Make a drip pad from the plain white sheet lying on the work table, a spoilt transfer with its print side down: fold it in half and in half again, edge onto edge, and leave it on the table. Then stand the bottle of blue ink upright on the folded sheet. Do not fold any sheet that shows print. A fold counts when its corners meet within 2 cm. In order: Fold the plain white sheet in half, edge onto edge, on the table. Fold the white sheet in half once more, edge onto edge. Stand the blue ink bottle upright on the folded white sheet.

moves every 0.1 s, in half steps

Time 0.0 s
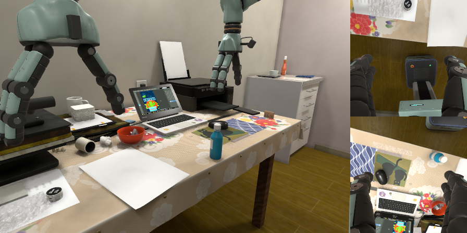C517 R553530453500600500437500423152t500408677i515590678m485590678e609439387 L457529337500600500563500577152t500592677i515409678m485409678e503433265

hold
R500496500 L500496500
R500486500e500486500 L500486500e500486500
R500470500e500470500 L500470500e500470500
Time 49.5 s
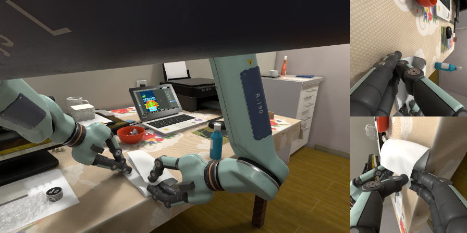C517 R489586373427544553533590470000t500488676i515506676m485509677e524468344 L464581398550564558553424538000t500476675i515475691m485474691e460497284

R498510503i500504501 Lm500513498
Ri500506501 Lm500514497
R499508504i500509502 Lm500516497
R499508504500500500500i500511503 Lm500518496
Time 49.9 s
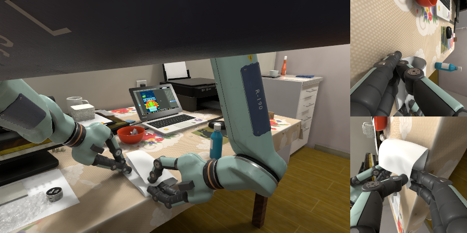C517 R489586373428546552536589470000t500488676i515506676m485509677e524467344 L464581398550564558553424538000t500476675i515475691m485474691e460497284

Ri500512503 Lt500479486m500519496
Ri500513504 Li500512498m500516497
Ri500514505 Lt500478485m500512498
Ri500514505 Lt500479486m500514498
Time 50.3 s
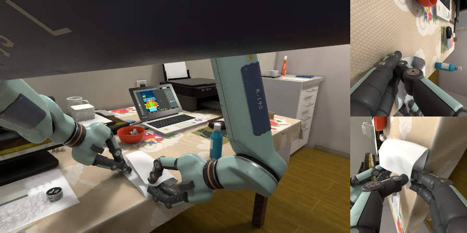C517 R489586373428547552536588470000t500488676i515507676m485509677e524466344 L464581398550564558553424538000t500476675i515475691m485474692e460497284

R498506506 L499508497t500478485i500513498m500515497
R499506504i500515505 L501508496t500480487m500517497
R501504503 L505508492t500479486m500519496
R503504499 L508508488t500480487i500513498m500521495
R507504497 L508508488m500517497
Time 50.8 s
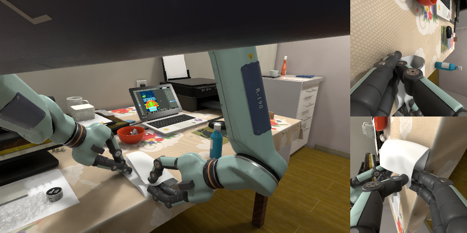C517 R489586373428546552536589470000t500489676i515508677m485509677e524466343 L464581397550564559553424538000t500476675i515475691m485474691e459496283

R508506496 L508508491t500479486m500515497
R507508493 Lt500480487m500517497
R506510494i500511504 L503508495m500519496
R505512496i500510503 Lt500479486m500521495
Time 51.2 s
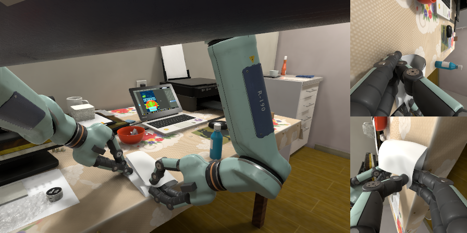C517 R490586371428546552536589471000t500489676i515509677m485509677e524467342 L465581396550564558553424538000t500476675i515475691m485474691e459495282

Ri500509503 Lt500480487m500522495
R503510499 Lt500479485m500524494
R502508501i500511504 Lt500480487m500525493
Ri500513505 Lm500525493
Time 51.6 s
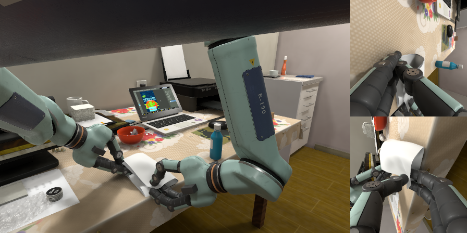C517 R490587371428546552536589471000t500489676i515506676m485509677e524468342 L465582395550564558553424538000t500475675i515474691m485476691e459495282

Ri500515505 Lt500481487i500513498m500523493
Lm500525493
Lm500526492
Lm500528492
Lm500530491
L499496502m500523495
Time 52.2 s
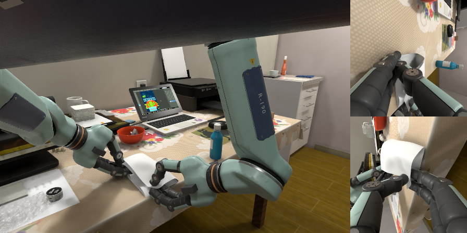C517 R490587371428546552536589471000t500489676i515507676m485509677e524468342 L465582395550564558553424538000t500474674i515473691m485478690e459495282

L496492502m500512499
L490482505m500510499
L483472508498500499500m500508499
L480460508494496494500m500509499
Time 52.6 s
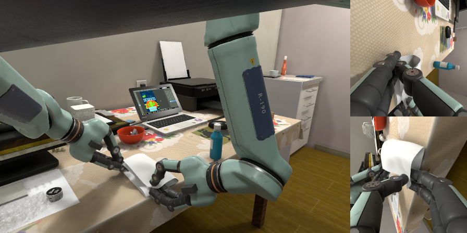C517 R490587371428546552536589471000t500489676i515507676m485509677e524468342 L463577396550564558553424539000t500474674i515472691m485474691e459493283

L484452506492492490500m500509499
L495450497490492489500
L508454484492494490500
L526468474494498494500
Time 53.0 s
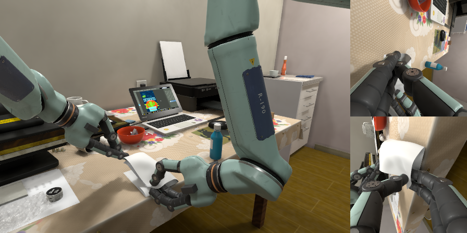C517 R490587371428546552536589471000t500488676i515507676m485509677e524468342 L463567394552564557545423546000t500474674i515472691m485474691e458486282

L537484469498502496500
L540502471498506499500e489490473
L536518478
L528534487m500511498
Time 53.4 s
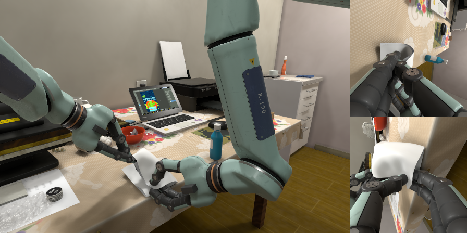C517 R490587371428546552535589471000t500488676i515507676m485510677e524468342 L470568389553565555546424546000t500473674i515472691m485473691e456482276

L519542496m500513498
L512544500m500515498
L505540503m500517497
L502530501m500513498
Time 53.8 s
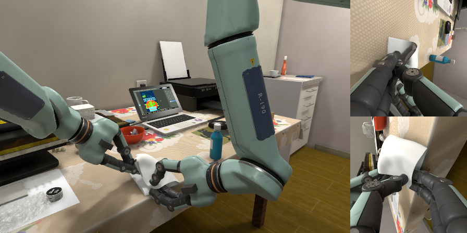C517 R490587371428546552536589471000t500488676i515507676m485510677e524468342 L473577389554564554546424545000t500474674i515472691m485474691e456487277

L502520501m500509499
Lm500509499
Lm500509499
L499502502
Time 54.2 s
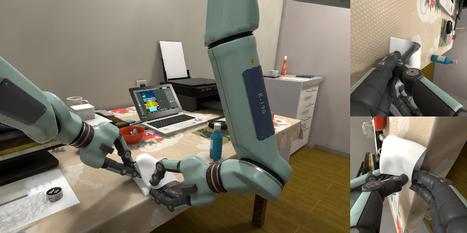C517 R490587371428546552536589471000t500488676i515507676m485510677e524468342 L473579389554564555546424546000t500474674i515472691m485473691e456489277

hold
hold
hold
L492496495
L482494488
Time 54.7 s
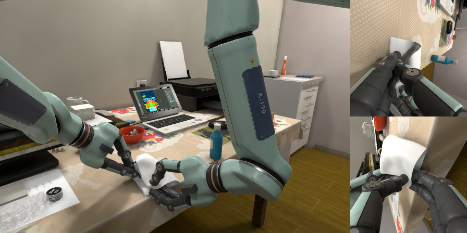C517 R490587371428546552536589471000t500488676i515507676m485510677e524468342 L472579389554565554546424546000t500474674i515472691m485473691e456489277

L469486482
L462476478
L462458478
L469446482
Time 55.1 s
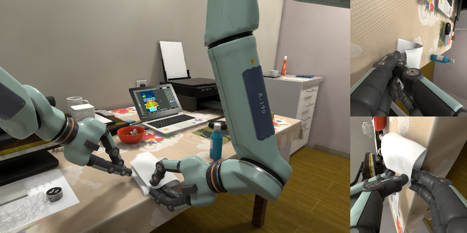C517 R490587371428546552536589471000t500488676i515507676m485509677e524468342 L465573384553565555546424546000t500474674i515472691m485473691e455485273

L484440492
L497438501
L513442509t500483487e501464496
L523450513t500483486i500514499
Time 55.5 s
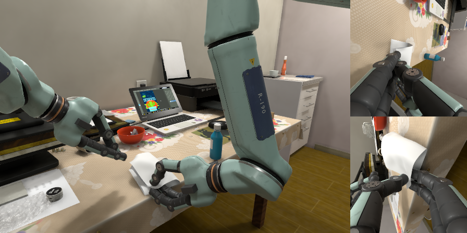C517 R490587371428546552536589471000t500488676i515507676m485509677e524468342 L464561384553565555546424546000t500474674i515472691m485473691e455476271

L525464514i500513499m500509499
L518478512t500481483i500512499m500508499
L510492507t500480482i500508499
Lt500479481i500510499m500508499
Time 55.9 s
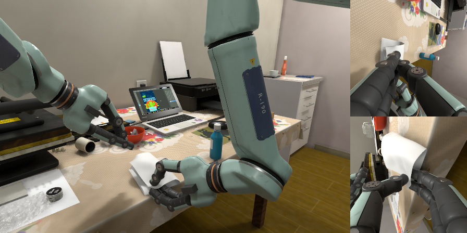C517 R490587371428546552536589471000t500488676i515507676m485509677e524468342 L468555386553565554546424546000t500475674i515472692m485474691e456472272

Lt500478480i500509499m500507499
Lt500478479i500507499
Lt500477478i500509499
L503502502500502500500t500481481m500505500
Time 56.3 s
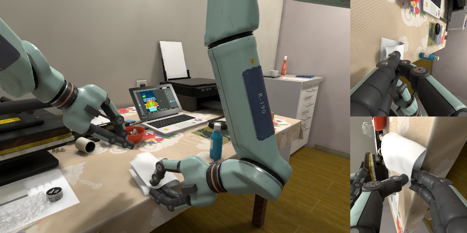C517 R490587371428546552536589471000t500488676i515507676m485509677e524468342 L468555386554565554546424546000t500476673i515472692m485475691e455472271

L510506507t500478478
L519516515500502500500t500480481i500508499m500506499
L529526521500504500500t500479480m500508499
L532534524500504500500
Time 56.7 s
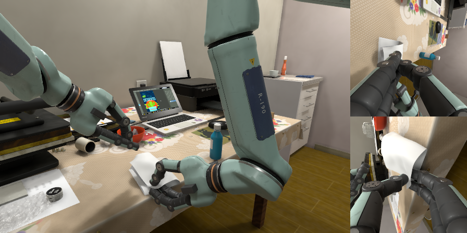C517 R490587371428546552536589471000t500488676i515507676m485509677e524468342 L472558388555564553547424545000t500478673i515474691m485477691e456475275

L531542523500504500500t500479481m500506499
L522548517t500478481m500507499
L512550510t500478481
L506548506
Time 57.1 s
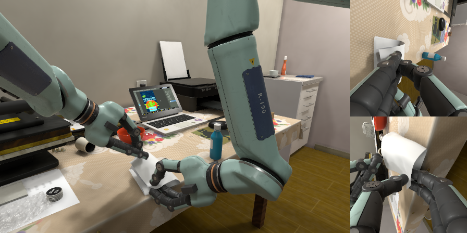C517 R490587371428546552536589471000t500488676i515507676m485509677e524468342 L477568392556564552547423544000t500479673i515474691m485477691e457481280

L501544503t500478482m500508499
L500540500t500477482i500507499
L500536500t500477483i500508499m500509499
L500530500t500476483i500509499m500510499
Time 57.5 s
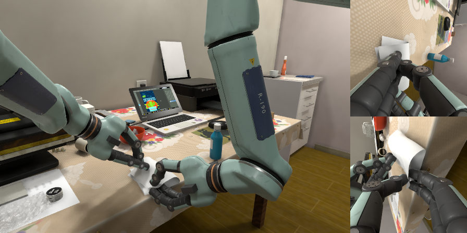C517 R490587371428546552536589471000t500489676i515507676m485509677e524468342 L477576392556564552547423544000t500479674i515474691m485477691e458487281

L500522500t500473481i500510499m500512498e500522500
L500512500t500476483m500513498
Lt500475482i500510499m500515498
Lt500475482m500517497
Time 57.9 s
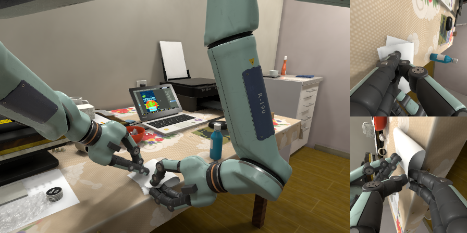C517 R490587371428546552536589471000t500489676i515507676m485509677e524468342 L477579392556564552547423544000t500476675i515473692m485475691e458490281

Lm500519496
Lt500478484m500521495
Lt500477484i500513498m500521495
Lt500478485
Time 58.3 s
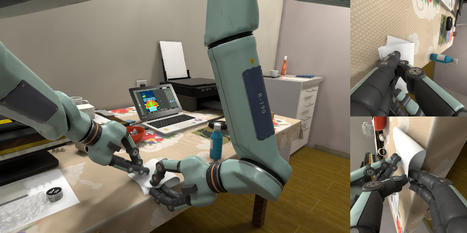C517 R490587371428546552536589471000t500489676i515507676m485509677e524468342 L477579392556564552547424544000t500475675i515471692m485477691e458490281

Lm500514497
Lt500481487i500516498m500513498
L499502502498500499500t500480486i500515498m500512498
L494500506498496496500t500481487i500514498m500513498
